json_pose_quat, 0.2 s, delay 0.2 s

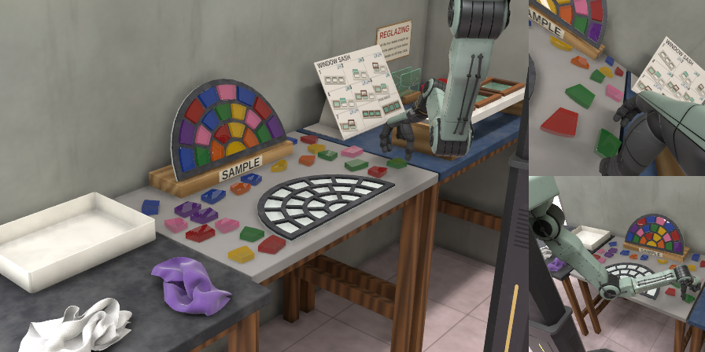R 435 -496 53, 0 0 -100, 93 -36 0, 74, tips 20 10 148, 31 103 150, 8 103 149, -13 48 79. Base. Camera -405 1702 927, 48 -78 -39, -85 -53 1
{"arm": {"position": [0.435, -0.496, 0.053], "rotation": [0.001, -0.826, -0.564, 0.000], "gripper": 0.074, "thumb": [0.020, 0.010, 0.148], "index": [0.031, 0.103, 0.150], "middle": [0.008, 0.103, 0.149], "ring": [-0.013, 0.048, 0.079]}, "base": [0.000, 0.000, 0.000]}

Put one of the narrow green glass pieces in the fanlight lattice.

{"arm": {"position": [0.430, -0.496, 0.023], "rotation": [-0.001, -0.823, -0.567, 0.000], "gripper": 0.044, "thumb": [0.020, 0.027, 0.148], "index": [0.031, 0.087, 0.150], "middle": [0.008, 0.088, 0.150], "ring": [-0.014, 0.048, 0.080]}}
